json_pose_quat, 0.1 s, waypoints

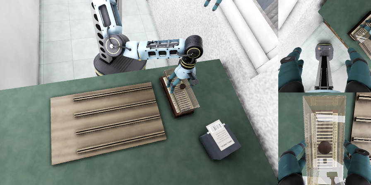R 567 -310 89, 19 -17 -97, -65 -76 0, 85, tips 18 -50 132, 19 51 132, -19 51 132, -19 -51 132. L 494 -4 335, 0 0 -100, 0 -100 0, 112, tips 19 66 131, 19 -66 131, -19 -66 131, -19 66 131. Base. Camera 526 -727 759, -14 38 -92, 84 54 10
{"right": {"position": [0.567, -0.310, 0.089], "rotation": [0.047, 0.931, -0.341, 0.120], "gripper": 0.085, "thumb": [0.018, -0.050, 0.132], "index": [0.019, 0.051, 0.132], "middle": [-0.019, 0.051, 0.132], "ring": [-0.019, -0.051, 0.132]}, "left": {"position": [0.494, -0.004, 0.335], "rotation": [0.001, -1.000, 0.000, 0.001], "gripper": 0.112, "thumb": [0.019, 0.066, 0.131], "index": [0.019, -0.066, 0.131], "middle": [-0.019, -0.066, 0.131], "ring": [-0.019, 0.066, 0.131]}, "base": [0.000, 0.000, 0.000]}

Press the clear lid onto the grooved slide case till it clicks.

{"right": {"position": [0.567, -0.309, 0.077], "rotation": [0.045, 0.929, -0.345, 0.123], "gripper": 0.070, "thumb": [0.018, -0.020, 0.130], "index": [0.019, 0.002, 0.124], "middle": [-0.019, 0.003, 0.125], "ring": [-0.019, -0.003, 0.125]}, "left": {"rotation": [0.000, -1.000, 0.000, 0.001]}}
